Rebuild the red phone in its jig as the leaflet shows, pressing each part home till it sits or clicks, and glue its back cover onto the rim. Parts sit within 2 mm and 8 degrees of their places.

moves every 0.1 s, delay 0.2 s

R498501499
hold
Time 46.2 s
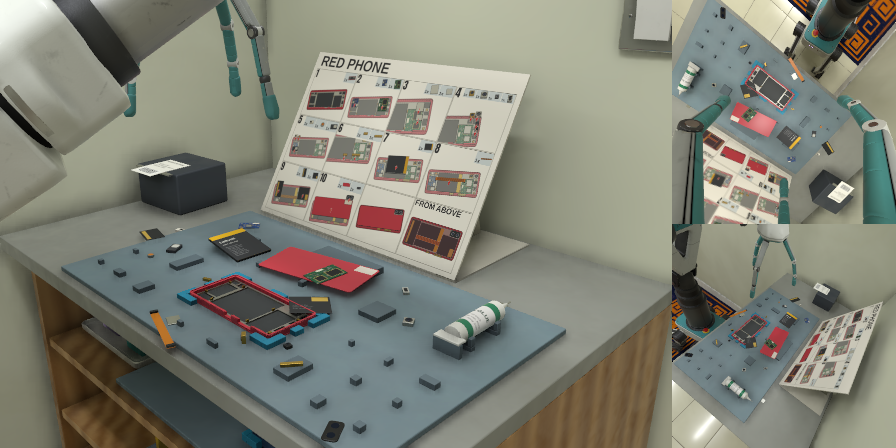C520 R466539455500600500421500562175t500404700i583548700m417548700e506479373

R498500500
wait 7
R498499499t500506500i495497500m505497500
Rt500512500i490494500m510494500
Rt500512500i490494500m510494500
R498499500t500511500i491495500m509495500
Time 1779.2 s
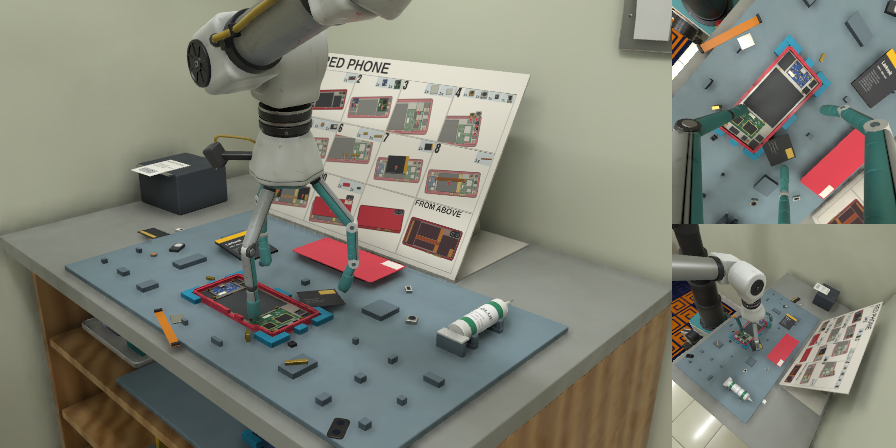C520 R487594446497599512552491585124t500431700i559534700m441535699e515485357

Rt500501501
hold
hold
hold
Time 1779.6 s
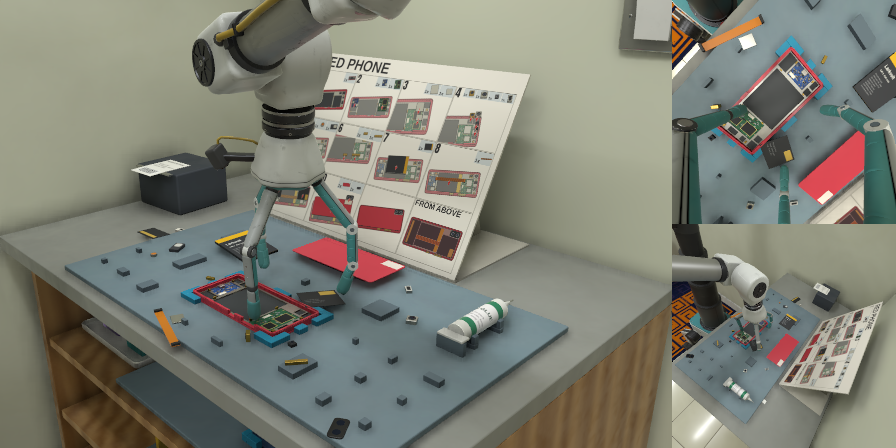C520 R487595447495599510548493587124t500431699i559534700m441535699e515485359

hold
Rt500501502
hold
hold
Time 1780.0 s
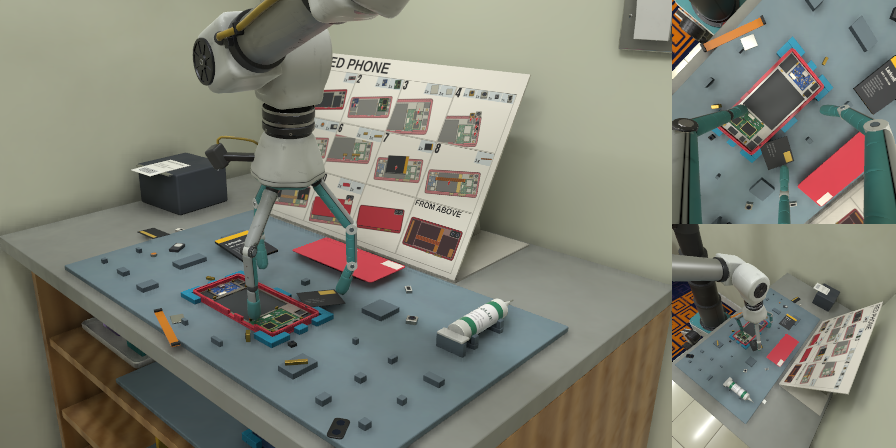C520 R487595447495599509548494588124t500431699i559534700m441535699e515485359

hold
hold
hold
Rt500502501
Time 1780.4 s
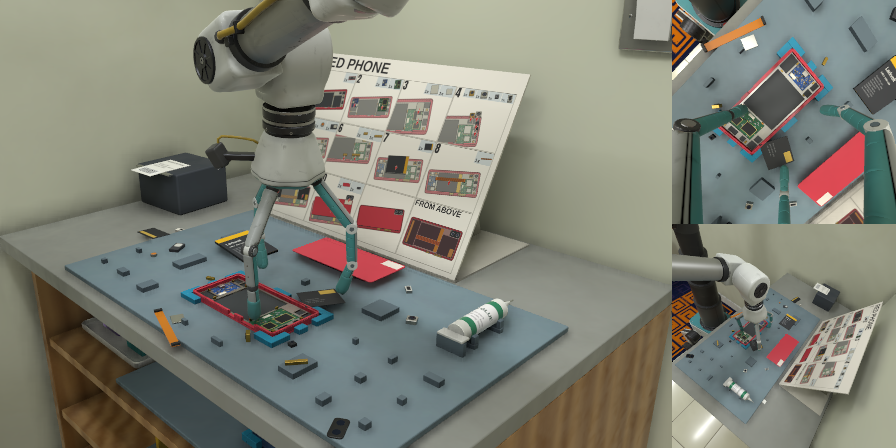C520 R487595447495599509548494588124t500431700i559534700m441535699e515485359

hold
hold
hold
hold
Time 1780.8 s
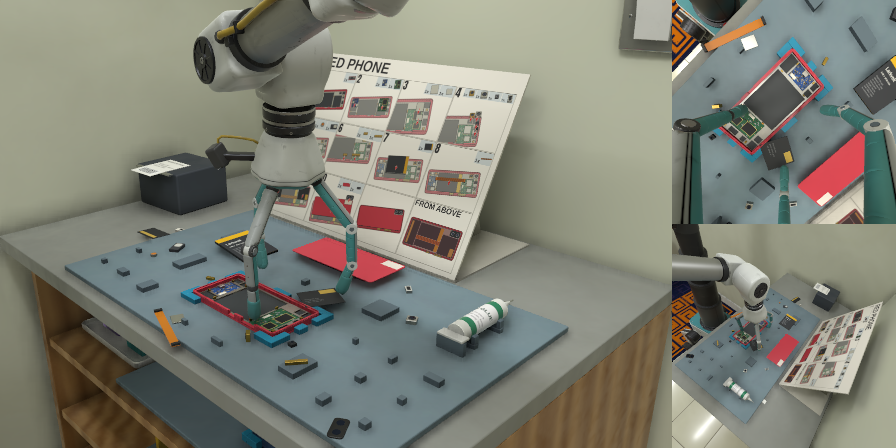C520 R487595447495599509548495588124t500431700i559534700m441535699e515485359

hold
Rt500502500
R499507498
R499502498503503498500
R500497497503505497500t500501501
R501496498
hold
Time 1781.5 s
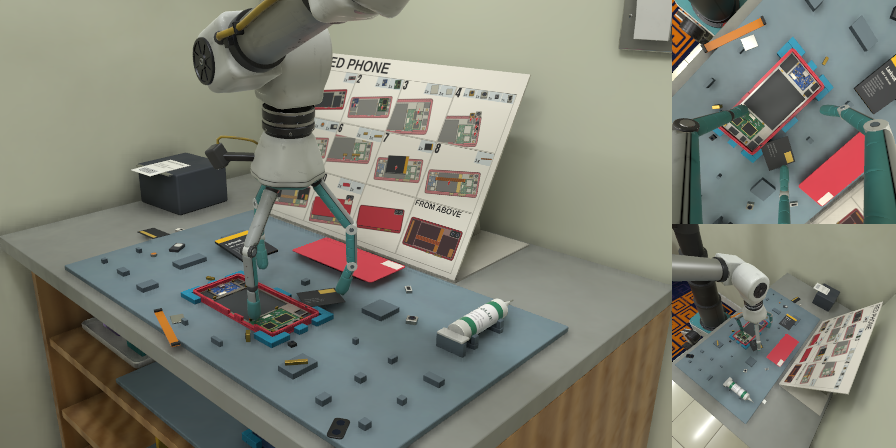C520 R487595446495599509549494587123t500432699i559534700m441535699e515485359

R499499499
Rt500499500
R498505500
R498509500500500501500
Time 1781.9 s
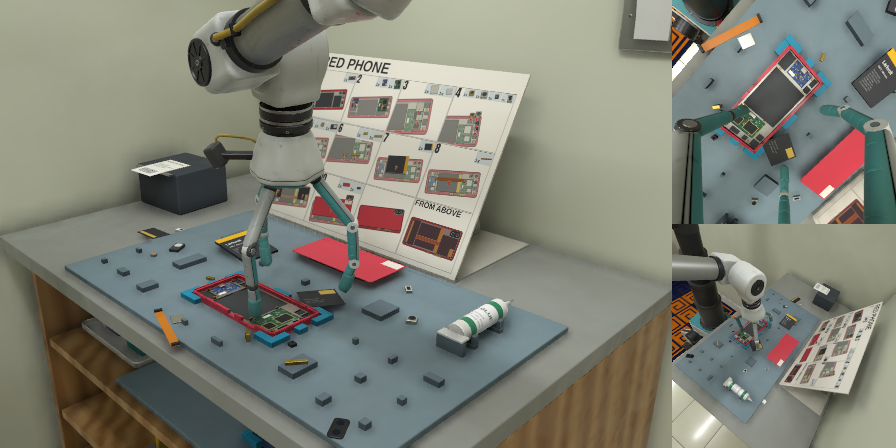C520 R488594446498599512551491585123t500433700i559534700m441535699e515485357

R497510501500498501500
R496510501500496500500
R496509501501496499500t500499500
Re499502504
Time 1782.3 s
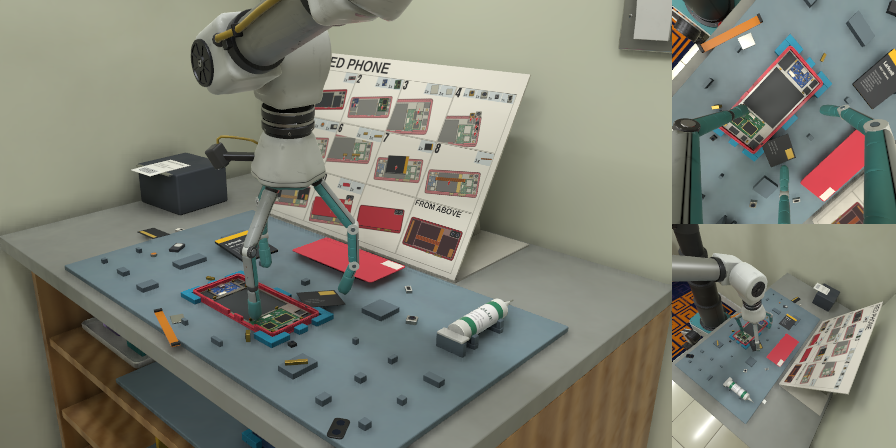C520 R487595446496599511550493586124t500432699i559534700m441535699e515486357

R497508499502499499500
hold
hold
Rt500500501
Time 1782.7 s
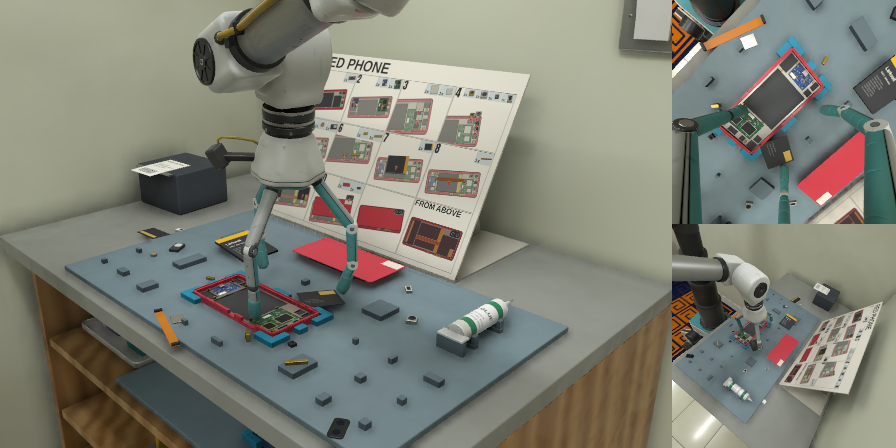C520 R487595447495599509548494588124t500432699i559534700m441535699e515485359

hold
hold
Rt500499501
hold
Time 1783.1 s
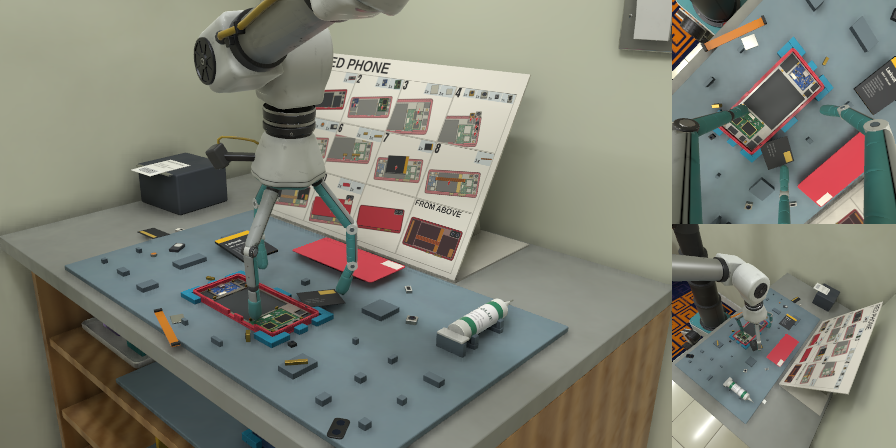C520 R487595447495599509547494588123t500432699i559534700m441535699e515485359

hold
hold
hold
hold
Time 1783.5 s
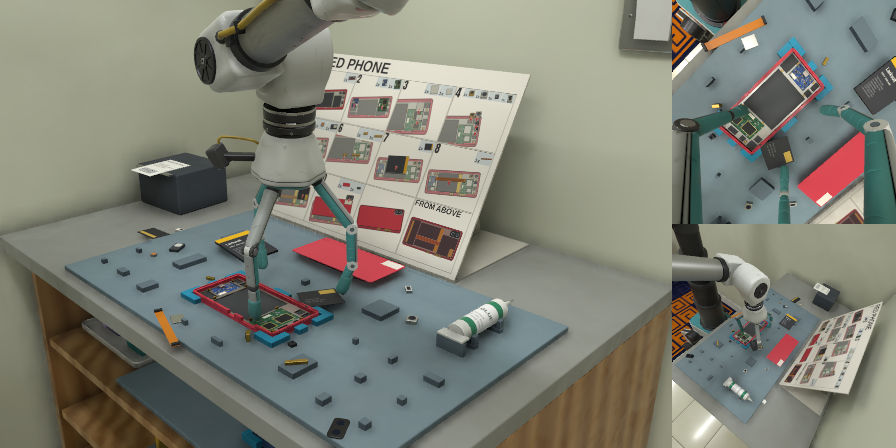C520 R487595447495599509547494588123t500432699i559534700m441535699e515485359

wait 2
Rt500498501
R498507498
R499502498503503498500
R500498497503505497500
